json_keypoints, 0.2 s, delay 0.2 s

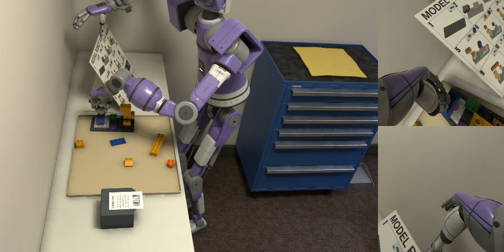R 474 -274 1206, 39 0 -92, 92 0 39, 96, tips 15 -12 123, 21 106 124, 4 106 125, -13 107 122. L 505 -33 955, 1 -1 -100, -63 77 -1, 23, tips 15 -27 124, 23 -65 125, 6 -65 124, -11 -43 56. Base. Camera 905 1318 1990, -42 -66 -62, -88 46 11
{"right": {"points": [427.0, -274.9, 1316.4, 420.9, -274.3, 1183.2, 527.5, -274.5, 1228.8], "thumb": [14.9, -12.1, 123.1], "index": [21.1, 105.7, 124.2], "middle": [3.9, 106.3, 125.3], "ring": [-12.6, 106.7, 121.6]}, "left": {"points": [504.0, -31.8, 1075.4, 491.1, -16.0, 955.2, 518.3, -49.4, 955.6], "thumb": [14.5, -27.0, 123.9], "index": [23.3, -65.5, 125.1], "middle": [5.5, -64.6, 124.3], "ring": [-10.7, -42.9, 56.0]}, "base": [0.0, 0.0, 0.000]}

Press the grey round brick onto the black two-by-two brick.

{"right": {"points": [428.2, -275.2, 1316.8, 422.0, -274.6, 1183.7, 528.7, -274.8, 1229.3], "thumb": [14.9, -12.0, 123.1]}, "left": {"points": [505.5, -31.9, 1074.7, 491.6, -15.1, 954.7, 519.3, -48.9, 954.7], "thumb": [14.6, -25.9, 123.9], "index": [23.4, -66.7, 125.3], "middle": [5.6, -65.8, 124.5], "ring": [-10.8, -42.9, 56.1]}, "base": [0.1, -0.1, 0.000]}
